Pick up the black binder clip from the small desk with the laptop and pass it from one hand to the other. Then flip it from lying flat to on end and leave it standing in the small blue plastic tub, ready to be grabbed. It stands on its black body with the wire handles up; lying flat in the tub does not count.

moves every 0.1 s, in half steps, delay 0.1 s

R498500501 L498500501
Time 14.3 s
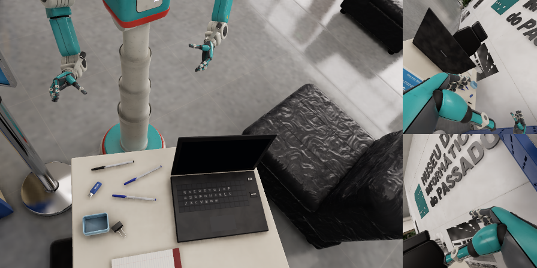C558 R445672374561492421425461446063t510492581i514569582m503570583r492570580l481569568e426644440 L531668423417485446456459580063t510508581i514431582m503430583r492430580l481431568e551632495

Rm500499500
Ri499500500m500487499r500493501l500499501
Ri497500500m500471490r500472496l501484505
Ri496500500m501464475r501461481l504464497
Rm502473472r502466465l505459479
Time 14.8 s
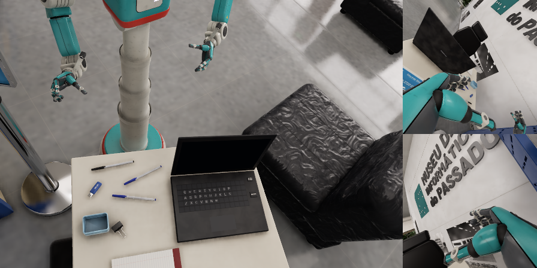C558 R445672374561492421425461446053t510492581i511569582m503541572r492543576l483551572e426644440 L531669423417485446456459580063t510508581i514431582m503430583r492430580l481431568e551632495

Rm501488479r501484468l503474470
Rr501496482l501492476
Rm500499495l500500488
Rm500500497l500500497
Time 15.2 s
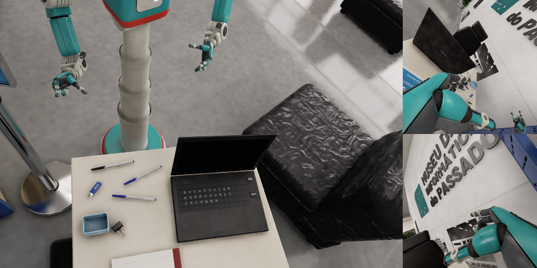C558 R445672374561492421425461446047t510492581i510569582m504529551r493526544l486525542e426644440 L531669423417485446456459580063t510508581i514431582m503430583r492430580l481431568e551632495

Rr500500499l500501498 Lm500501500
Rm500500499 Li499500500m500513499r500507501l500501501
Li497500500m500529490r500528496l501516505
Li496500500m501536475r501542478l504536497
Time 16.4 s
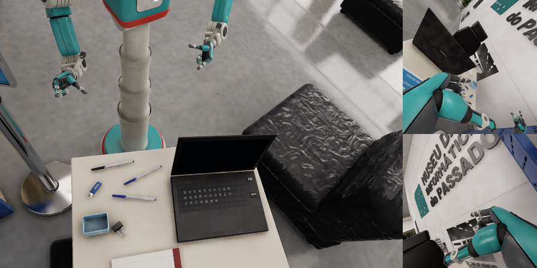C558 R445672374561492421425461446047t510492581i510569582m504529549r493526544l486526540e426644440 L531669421417486446454461580047t510508581i510431582m504471549r493474544l486474540e551633494

L492504426476496470500
L486500400469496462500e485546426
L477490380463496456500e483544406
L467478371464498454500e480536396
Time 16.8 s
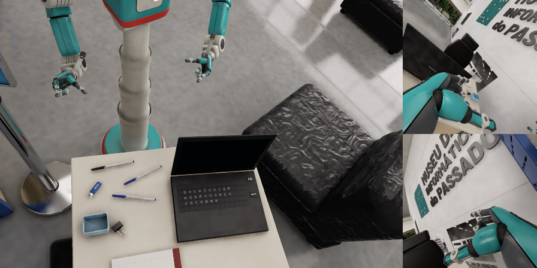C558 R445672374561492421425461446047t510492581i510569582m504529549r493526544l486526540e426643440 L529669402416496446446492584047t510508581i510431582m504471549r493474544l486474539e547642480

L460468375467500454500e477524396
L458462390470500460500e477512405
L464464417477500467500
L474474450485502478500
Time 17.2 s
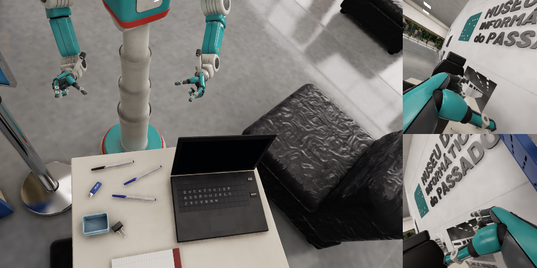C558 R445672374561492421425461446047t510492581i510569582m504529549r493526544l486526540e426644440 L521663379416508446449525582047t510508581i510431582m504471549r493474544l486474539e543645460

L489488481492500491500
hold
L500498504500500500500
hold
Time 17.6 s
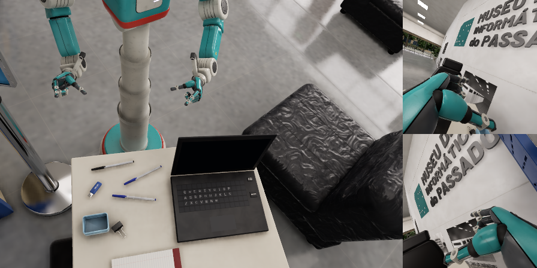C558 R445672374561492421425461446047t510492581i510569582m504529549r493526544l486526540e426644440 L519661376417510446450530582047t510508581i510431582m504471549r493474544l486474539e542645458

hold
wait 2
L500498504
hold
hold
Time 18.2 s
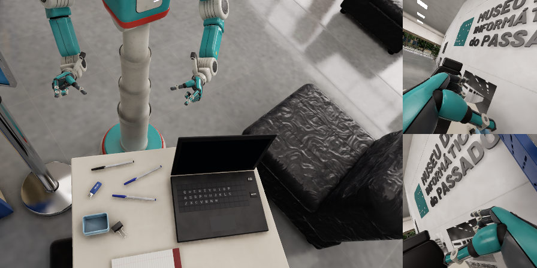C558 R445672374561492421425461446047t510492581i510569582m504529549r493526544l486526540e426644440 L519661376417510446451529582047t510508581i510431582m504471549r493474544l486474539e542645458

hold
R503498485505500504500t500501500i500499500
R507496464510500510500t500503501
R509494439516500516500t500509502i500492502
R512496421521500520500t500504501i500497501
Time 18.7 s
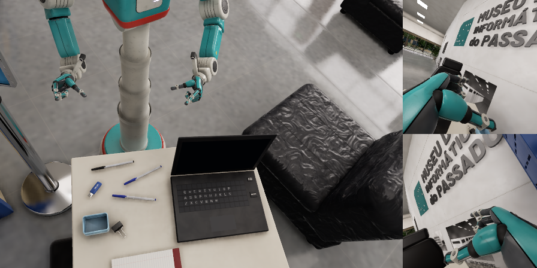C558 R446671369561499421427460444045t510494582i510568582m504529549r493526543l486526540e425644438 L519661376417510446451529582047t510508581i510431582m504471549r493474544l486474539e542645458

R514494409526500524500t500507501i500491502
R516494403528498525500t500501499i500498499
R517494400529500527500t500509501i500490501m500500499l501500499
R517494398528500528500t500501499i500500499m501500500l501500500
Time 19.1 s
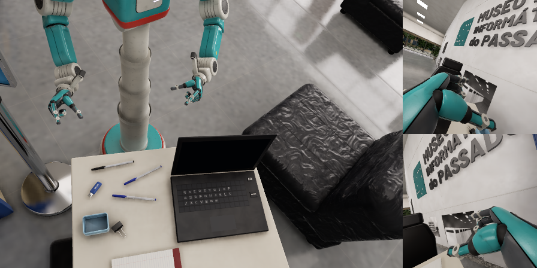C558 R449671349560524423434459436034t510501583i510560583m504529549r493526543l486526540e428647429 L519661376417510446451529582047t510508581i510431582m504471549r493474544l486474539e542645458

R517492398528500528500t500506500i500495500m500500499
R517492400527500526500t500516498i501485498m500500498r500500498l500500498
R518496407527498523500t500501500i500499500m499500500r500501500l499500500
R518498416526498522500t501511498i501490498m500500499r500501499l500500499
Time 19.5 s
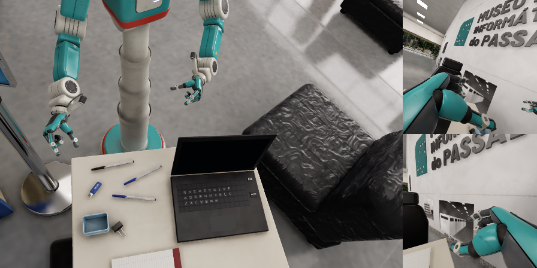C558 R452670327552549430442460429017t510512582i510549583m504529548r494526543l486526538e448653414 L519661376417510446450529582047t510508581i510431582m504471549r493474544l486474539e542645458

R514498432522500518500t500492500i500508500m500500501r500500501l500500501
R508496454515500514500m500500501
R503496477
L499498505
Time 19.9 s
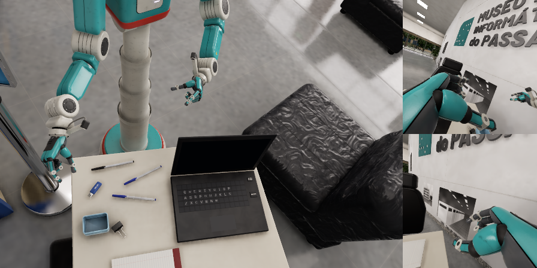C558 R455671314546564439448464423025t510507582i510555583m504529548r494526543l486526539e456650402 L519661376417510446451529582047t510508581i510431582m504471549r493474544l486474539e542645458

hold
hold
hold
hold
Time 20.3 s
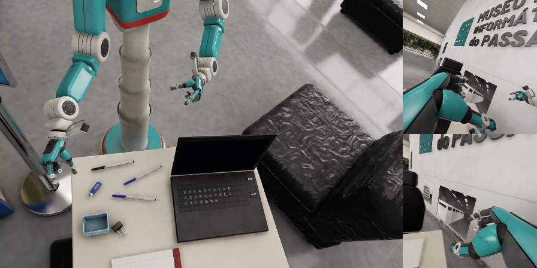C558 R455671313546564439448464423027t510505582i510556583m504529549r494526543l486526539e456649401 L519661376417510446451529582047t510508581i510431582m504471549r493474544l486474539e542645458

hold
R500496504
hold
R500498504
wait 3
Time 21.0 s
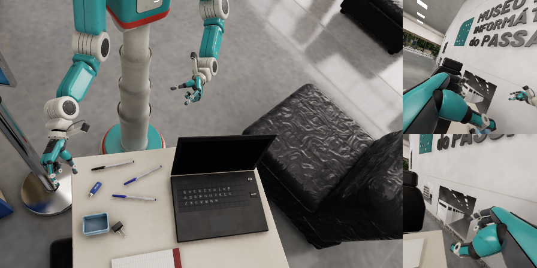C558 R455671314546564439448464423027t510505582i510556583m504529549r494526543l486526539e456650401 L519661376417510446451529582047t510508581i510431582m504471549r493474544l486474539e542645458

R500496504
hold
hold
Re505506497 Le504506500
hold
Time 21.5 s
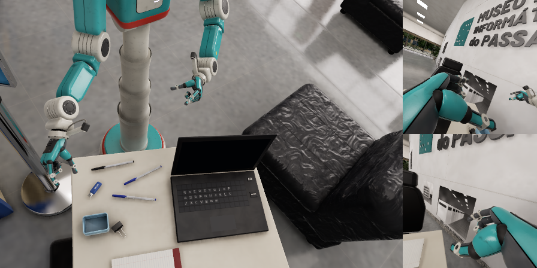C558 R455670314546564439448464423027t510505582i510556583m504529549r494526543l486526539e456650402 L519661376417510446451529582047t510508581i510431582m504471549r493474544l486474539e542646458

Re510514497 Le507510500
Re510516497 L500496504e508512502
Re510518497 Le511516503
Re510518497 Le510514501
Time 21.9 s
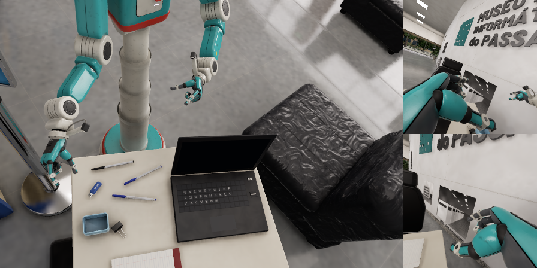C558 R455671314546564439448464423027t510505582i510556583m504529549r494526543l486526539e458653402 L519661376417510446451529582047t510508581i510431582m504471549r493474544l486474539e544648460

Re510520494 Le510516501
R499496503e510522494 Le512518500
Re512524493 Le512520500
Re512524493 Le512520500
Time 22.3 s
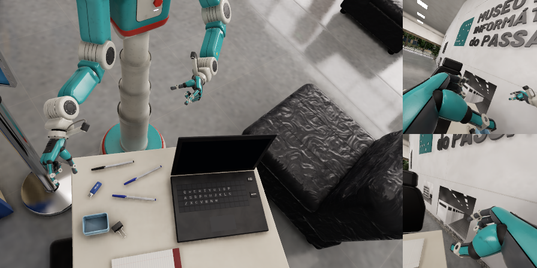C558 R455670314546564439448464423027t510505582i510556583m504529549r494526543l486526539e460658401 L519661376417510446451529582047t510508581i510431582m504471549r493474544l486474539e546652461

Re511526491 Le513522499
Re511528491 L499496503e515524498
Re510530490 Le515524498
Re509530488 Le515526498
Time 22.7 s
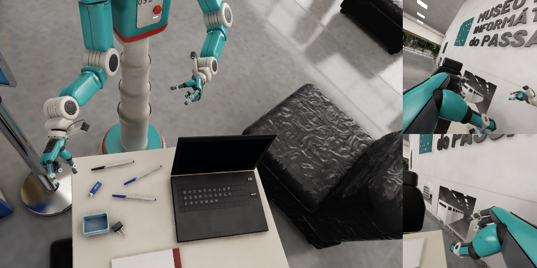C558 R455670314546564439448464423027t510505582i510556583m504529549r494526543l486526539e462664400 L519661376417510446451529582047t510508581i510431582m504471549r493474544l486474539e549657461

R501496502500500500500e509532488 Le516526495
Re510532485 Le518526494
Re509534483 Le518526494
Re509534483 Le517526493
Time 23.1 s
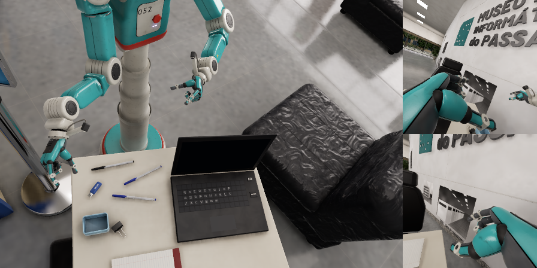C558 R455670314546564439448464423027t510505582i510556583m504529549r494526543l486526539e464671397 L519661376417510446450529582047t510508581i510431582m504471549r493474544l486474539e552663461

Re506534483 Le517526493
Re505532481 Le517526490
Re505532481 Le517524490
Re504530479 Le517522490
